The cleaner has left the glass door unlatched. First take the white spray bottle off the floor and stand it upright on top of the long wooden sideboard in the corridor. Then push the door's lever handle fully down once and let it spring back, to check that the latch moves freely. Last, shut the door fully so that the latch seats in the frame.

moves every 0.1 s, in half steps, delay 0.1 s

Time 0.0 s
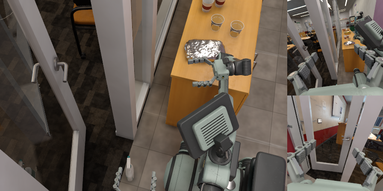C561 R552792441401507493493511599116e611853500 L494799334515507599599495485116e501878262

hold
R486522509504492495500
R462556524513482487500
R440578532516476482500
R432580526516476482500
R429580516516478482500
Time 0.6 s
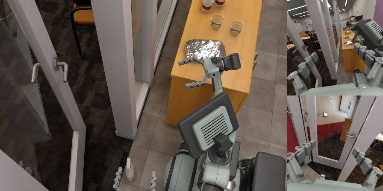C561 R543804446404518479480503598116e600866499 L494799334515507599599495485116e501878262

R427580510516478482500
R426580501516478482500
R426580494516478482500
R427580490515480484500
R428580485515480484500
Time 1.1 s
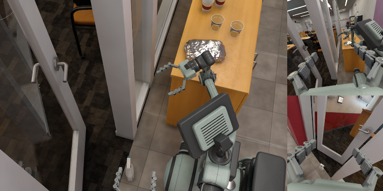C561 R520829446416539462456493589116e592885492 L494799334515507599599495485116e501878262

R430582479515480484500
R434584475514482485500
R438584473514482485500
R440584469515482487500
R443586469515482487500e468508493
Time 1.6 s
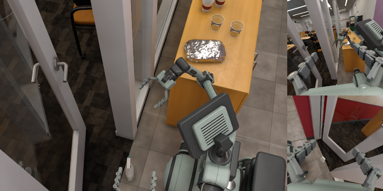C561 R503850439430555454439490579116e590886491 L494799334515507599599495485116e501878262

R447588467514482485500e460514487
R450590467513482487500e462518484
R456592466513482487489e462518481
R460596467513482487500
R462598468513484487500
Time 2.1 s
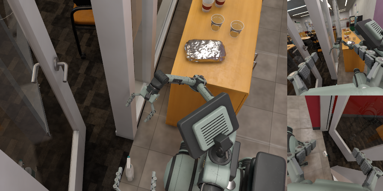C561 R488879428450570450423490563116e578891486 L494799334515507599599495485116e501878262

R465600470513486487500
R469602474514484488500
R474602478513484490500
R477604480511486489500e481528473
R479606484510488490500
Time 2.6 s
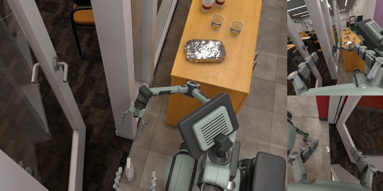C561 R481904421465580451413492549105e571896480 L494799334515507599599495485116e501878262

R483608489510488490500
R486610495509490492500
R490610497508492493500
R493610500508492493500
R495610506508492493500e501524476
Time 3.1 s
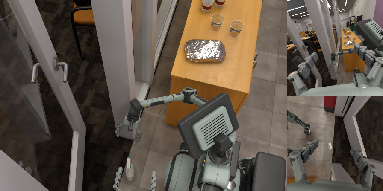C561 R477938418479587455407498538105e568904472 L494799334515507599599495485116e501878262

R498608509506494495500
R501608511505494496500
R503608515504496498500
R505608516504498498500
R507600518504498498500
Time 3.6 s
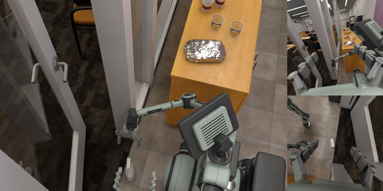C561 R477968421486589457405500532105e569909466 L494799334515507599599495485116e501878262

R508592519
R508570516e508518483
R504544511e507512488
R504522505e505506494
R502508501
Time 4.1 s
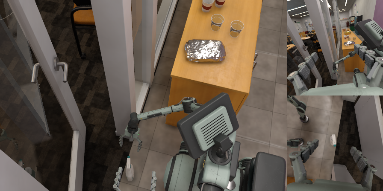C561 R479985424486590458405500531105e570913462 L494799334515507599599495485116e501878262

hold
hold
hold
R500504500 L500504500
R500518500e500516500 L500518500e500518500
R500534500e500534500 L500534500e500534500
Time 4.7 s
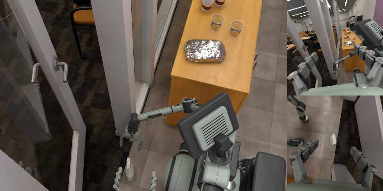C561 R479986424486590458405500532105e570913462 L494799334515507599599495485116e501878262

R500546500e500542500 L499544502e500544500
R500548500e498542499 L500548500e503548500
R500546500e498542499 L500546500e503546500
R500542500e500542500 L500542500e500542500
R500540500e500542500 L500540500e500540500
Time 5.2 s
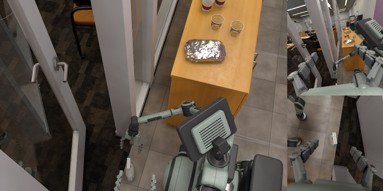C561 R479999424486590458405500532105e570926462 L494813334515507599599495485116e502892262

R502540501e500540500 L500540500e500540500
R502536501e502538501 L500536500e500536500
R500526500e502536504 L500526500e494526501
hold
hold
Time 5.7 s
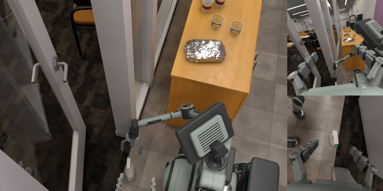C561 R479999424486590458405500532105e570936462 L494822334515507599599495485116e501900262

hold
R500502500
hold
R500506497
R494530485500496500500
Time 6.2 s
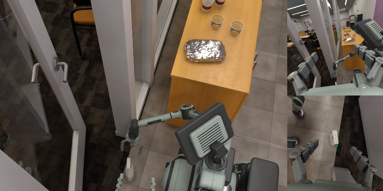C561 R479999424486590458405500532105e570935462 L494822334515507599599495485116e501900262

R489552474500492500500
R489564469500490500500
R489568469502492501500
R490562470
R493550477
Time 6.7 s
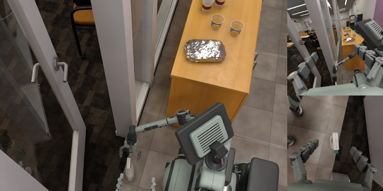C561 R476999417489590457403500525105e562938453 L494822334515507599599495485116e501900262

R495540481
R497532485
R499516492
hold
hold
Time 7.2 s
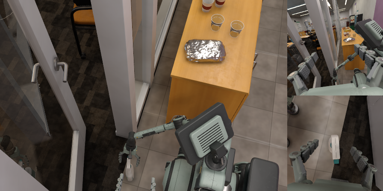C561 R475999412489590457403500525105e558939446 L494822334515507599599495485116e501900262

R502500501500500500460
R500500500500500500460
R500500500500500500460
hold
R500500500500500500460
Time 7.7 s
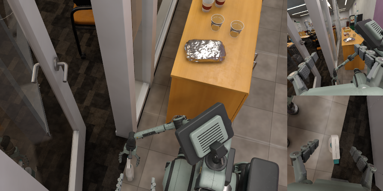C561 R475999413489590458403500525095e558939446 L494822334515507599599495485116e501900262

R500500500500500500460
R500500500500500500460
R500500500500500500460
R500500500500500500460
R500500500500500500461
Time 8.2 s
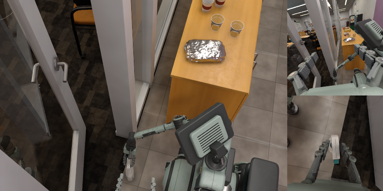C561 R475999413489590458403500525032e558939446 L494822334515507599599495485116e501900262

hold
hold
R499494502
R500470503500504500500
R500436503500510500500
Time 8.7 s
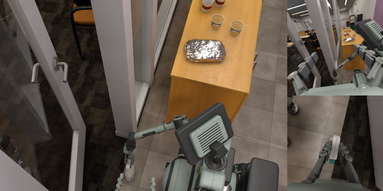C561 R476999413489590459404500526023e559939448 L494822335515507599599495485116e501900262

R500406500499512502500e538498542
R505392504496512502500
R508388506496512502500
R511390506496512502500
R512392507496516502500 L501500498
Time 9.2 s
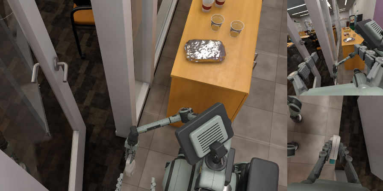C561 R477999414484591461407500537023e568937458 L494822335515507599599495485116e501900262

R514394508497518500500
R517394511497518500500e525488529
R517392511498518503500e525488527
R521394511498518503500e522482530
R521394511499518502500e514476531
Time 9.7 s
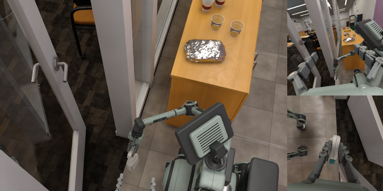C561 R482977417477590464415500553023e575933468 L494822334515507599599495485116e501900262

R521396511497516500500
R517406511498514503500
R510442507498508503500
hold
hold
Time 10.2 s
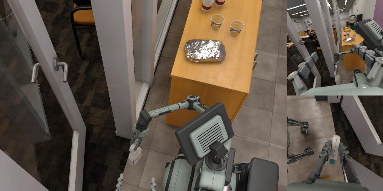C561 R487957420473590466422500562023e577927475 L494822334515507599599495485116e501900262

R500494500
R500492500
R500484500e500492500 L500490500e500490500
R500472500e500478500 L500476500e500476500
R500458500e500464500 L503462500e500464500
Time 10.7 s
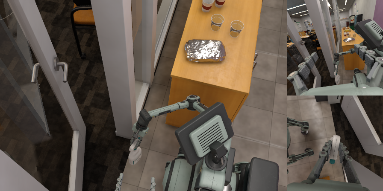C561 R487955420473590466422500562023e577927475 L494820335515507599599495485116e501899262

R502448501e499456502 L501454498e498454499
R500444500e498454503 L501450498e498452499
R500448500e498456503 L501454498e498454499
R500454500e502460501 L500458500e500460500
R502456501e502460501 L500460500e500460500
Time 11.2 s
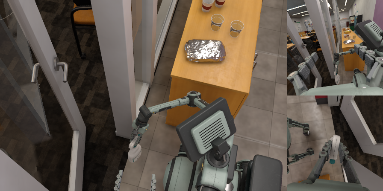C561 R487941420473590466422500562023e577913475 L494806334515507599599495485116e501885262

R500458500e502460501 L501460498e500462500
R500458500e500460500 L501462498e500464500
R500456500e500460500 L500462500e500462500
R502456501e502460501 L502462501e500462500
R502464501e504462501 L503470500e504470501
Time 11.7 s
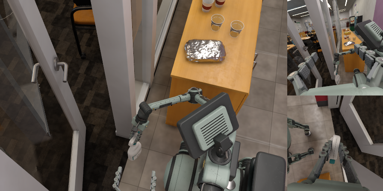C561 R487932420473590466422500562023e577905475 L494796334515507599599495485116e501876262

R502480501e506472499 L501484498e504484501
R500492500
hold
hold
hold
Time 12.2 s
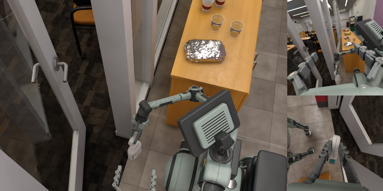C561 R487929420473590466422500562023e577899474 L494793334515507599599495485116e501872262

R503488502499502502500
R511454511500512500500
R521418519500522500500
R525398524500528503500
R526394525499530502500
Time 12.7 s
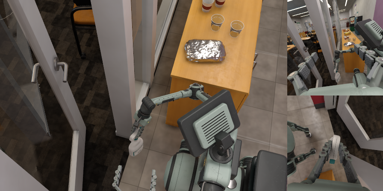C561 R490917422470590469429500571023e578897477 L494793334515507599599495485116e501872262

R526394525499530502500e489476517
R526394525500530503500e488462526
R526394525500532503500e491426548
R527394528500532503500e499402560
R531398529500532503500e509394557
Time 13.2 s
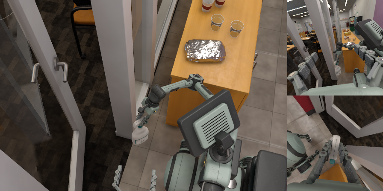C561 R497888430462590480453500589023e575884485 L494793334515507599599495485116e501872262

R533398533500532503500e518390552
R538400539500532503500e526400542
R543404543500532503500e537404534
R548410546500534503500e549408528
R551414549500534503500e555416520
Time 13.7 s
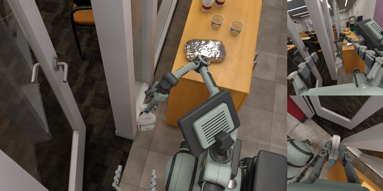C561 R508862440458590492482500598023e579856498 L494793334515507599599495485116e501872262

R555420553500530503500e560436513
R559424558500526503500e564454509
R563432563500522503500e572468505
R564438564500520503500e578474500
R569444568502520501500
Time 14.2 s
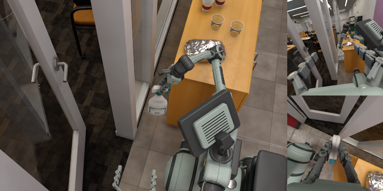C561 R524843455457590502507501600023e596840501 L494793334515507599599495485116e501872262

R572450570502518501500
R574456572502518501500
R575462573502518501500
R577466574502516501500e624472456
R577470574502516501500e632462440
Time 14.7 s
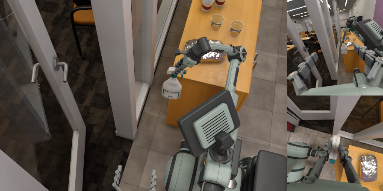C561 R544832475458590510524501597023e623835497 L494793334515507599599495485116e501872262

R579472571502516501500e623454425
R581470569503516500500e612452417
R582472568503518500500e597448410
R584476564503518500500e575462419
R587476561500518500500e551484441
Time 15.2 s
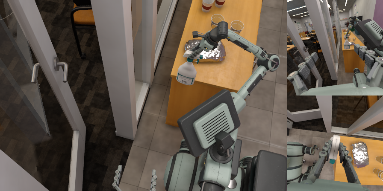C561 R566825495459590516539501592023e656822476 L494793334515507599599495485116e501872262

R588478560500518500500e536504460
R590482557503518500500
R594484552503518500500
R595486547500516500500
R596488546500516500500
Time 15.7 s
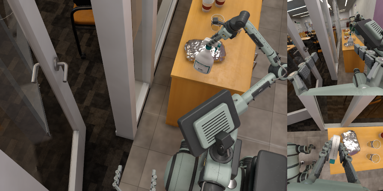C561 R594821512463590523554500584023e669823461 L494793334515507599599495485116e501872262

R598492543500516500500
R599492538500516500500
R600494537500518500500
R600494534503518500500
R601496532501518498500
